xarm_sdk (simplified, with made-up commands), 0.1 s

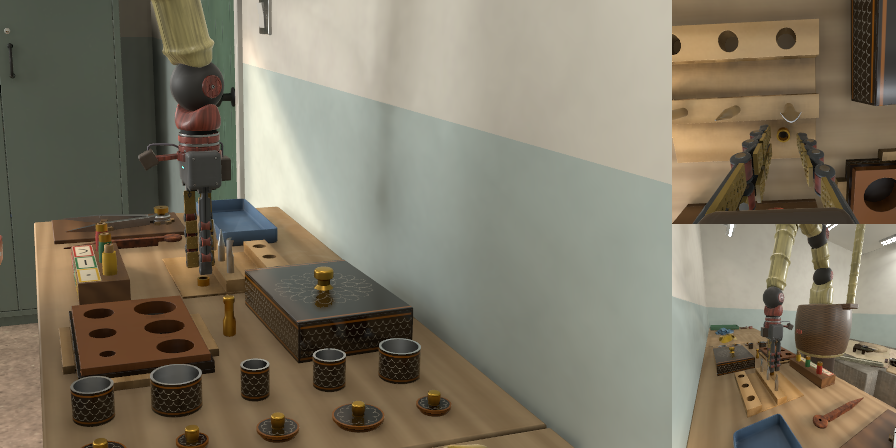R 479 243 50, 0 0 -100, 8 -100 0, 34. Camera 345 -1112 449, 25 94 -25, 97 -25 1
arm.set_servo_cartesian([479.3, 243.1, 49.7, 179.9, -0.2, 4.4])
arm.set_gripper_position(216)

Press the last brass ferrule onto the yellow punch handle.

arm.set_servo_cartesian([480.0, 243.9, 36.7, 179.8, -0.1, 4.4])
